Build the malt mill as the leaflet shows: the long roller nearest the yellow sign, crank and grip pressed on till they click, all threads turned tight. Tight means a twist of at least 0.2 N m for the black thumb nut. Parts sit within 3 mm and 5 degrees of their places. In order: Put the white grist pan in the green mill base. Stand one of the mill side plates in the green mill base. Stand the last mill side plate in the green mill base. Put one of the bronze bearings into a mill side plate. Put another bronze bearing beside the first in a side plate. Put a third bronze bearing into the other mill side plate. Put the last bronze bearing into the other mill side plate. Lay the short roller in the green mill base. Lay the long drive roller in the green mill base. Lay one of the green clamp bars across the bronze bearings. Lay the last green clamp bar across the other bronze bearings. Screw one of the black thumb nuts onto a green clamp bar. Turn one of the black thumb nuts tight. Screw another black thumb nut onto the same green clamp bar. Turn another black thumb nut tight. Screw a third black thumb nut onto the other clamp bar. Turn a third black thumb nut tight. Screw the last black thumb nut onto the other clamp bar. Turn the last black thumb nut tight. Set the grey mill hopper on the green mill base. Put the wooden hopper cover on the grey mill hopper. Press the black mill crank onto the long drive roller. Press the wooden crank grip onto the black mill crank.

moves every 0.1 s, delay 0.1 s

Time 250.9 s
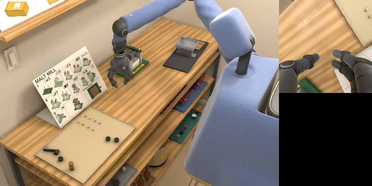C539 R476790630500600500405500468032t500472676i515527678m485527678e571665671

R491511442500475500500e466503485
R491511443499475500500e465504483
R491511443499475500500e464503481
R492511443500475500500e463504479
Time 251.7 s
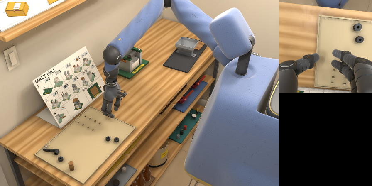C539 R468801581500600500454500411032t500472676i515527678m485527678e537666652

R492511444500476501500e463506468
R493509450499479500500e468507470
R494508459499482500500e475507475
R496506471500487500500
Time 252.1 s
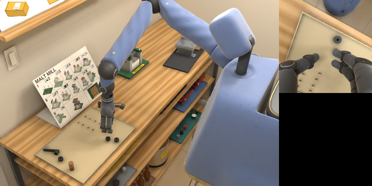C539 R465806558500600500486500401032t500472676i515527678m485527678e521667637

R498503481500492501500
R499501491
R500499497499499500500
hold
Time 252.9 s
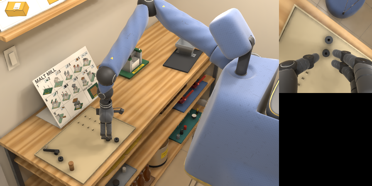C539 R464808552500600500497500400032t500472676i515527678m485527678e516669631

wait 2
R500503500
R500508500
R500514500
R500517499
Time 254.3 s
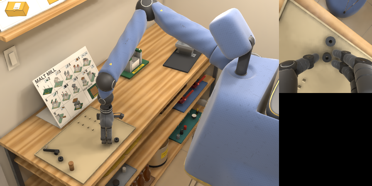C539 R463817552500600500497500400032t500472676i515527678m485527678e513674631

R500499499t500511501i500488500m500489501
Rt500508500i500493500m500492500
Rt500505498i500496499m500496499
Rt500509496i500492497m500493497
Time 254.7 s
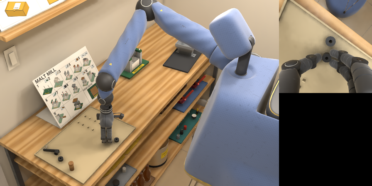C539 R463817552500600500497500400017t500480677i515519678m485520679e513675631

Rt500512496i500489497m500490497
R500498499t500509497i500492498m500492498
R500493499
R501487502500498500500m500492497
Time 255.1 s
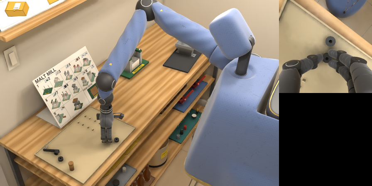C539 R463817552500600500497500400012t500482676i515516678m485518678e513674631

R501480512500493500500t500509497
R501475525501487500500
R502476539501481500500t500510496i500493497m500491497
R502479548500476500500t500511496m500490497e531478523
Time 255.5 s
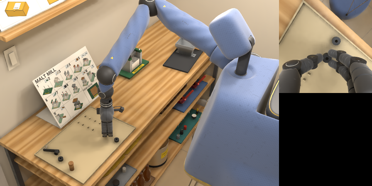C539 R463809558500600500507500400012t500483676i515516678m485518678e518668634

R502482553500473500500i500492497m500489496e533478523
R501483554500472500500e532481521
R502485554500473500500e531485520
R502486554501473500500e530486518
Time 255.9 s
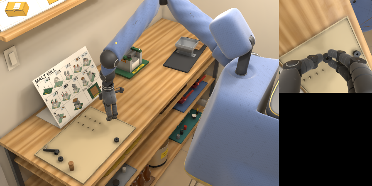C539 R464801581499600499545500411011t500483676i515515677m485518678e533658645

R502486554501472500500i500494498e529497521
R502486555501472500500e530505524
R502488555501473500500e529510524
R502488555501472500500e527510521
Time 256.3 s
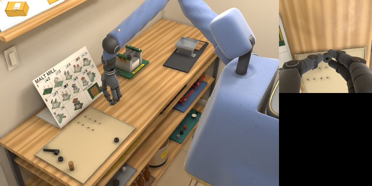C539 R464796605500600499577500437011t500483676i515514677m485518678e547655655

R502488554501472500500e526512520
R502488553501472500500t500510496i500496498m500490496e524511518
R502489554501472500500e520506513
R502488554501473500500e519509513
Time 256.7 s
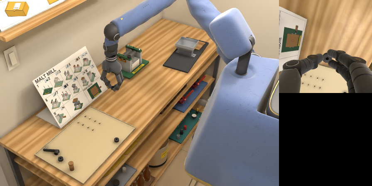C539 R465791630500600499597500474010t500483676i515514677m485518678e559659664

R502488554502473500500e515508510
R502490554501472500500e511500505
R501489554501472500500t500511496i500495499m500488496e509502505
R502489555501472500500e508507506
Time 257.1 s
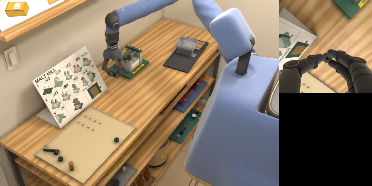C539 R465787654500600499599500515010t500483676i515513676m485519678e567660668

R502490555501472500500e504504503
R502491554501472500500e500501500
R502490554502472501500e498507502
R502491554502472501500t500509497i500497499m500489496e495508501
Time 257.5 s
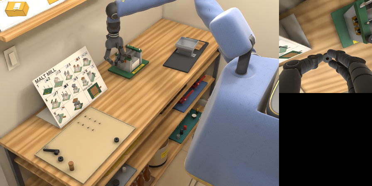C539 R466783679500600498584501555010t500483676i515513677m485519678e570661669

R502493554501472500500t500508497
R502494553501473500500i500497499
R501497546501477500500t500508497i500497499m500490497
R501500537502481500500
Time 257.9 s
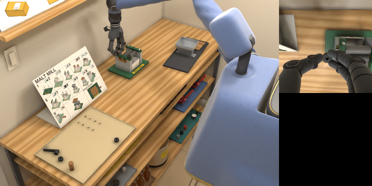C539 R466781703500600498554501584011t500483676i515514677m485519678e567662668

R501502523502487500500t500507497m500491497
R501503511501493500500
R501502504501497501500
R501500501
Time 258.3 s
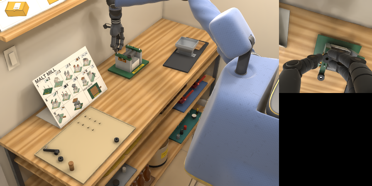C539 R466782715501600499536501593012t500482676i515515678m485519678e562663667

R501498499501500500500t500509497
hold
Ri500495498
hold
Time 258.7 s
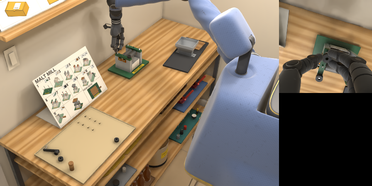C539 R467783716500600500535500594012t500482676i515515678m485518678e563663667

Rt500508497
hold
hold
R501497498
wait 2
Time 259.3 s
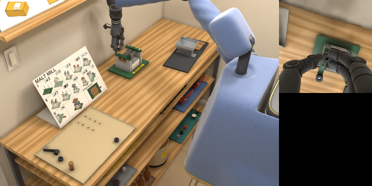C539 R467782716500600500535500594012t500482676i515515678m485518678e563663667

hold
R500500499
R500502499
R500503499500499501500
R500503499
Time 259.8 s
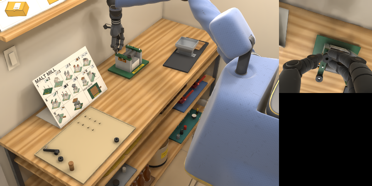C539 R467783716500600500535500594012t500482676i515515678m485518678e563664667

R501504499
R500504498e494513502
R500504498e496515503
R501505499e496515503
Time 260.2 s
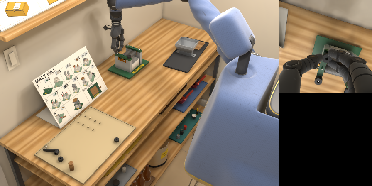C539 R466785716499600500534500594012t500482676i515515678m485518678e563666668

R501503499e495513502
hold
hold
R502501498t500510496
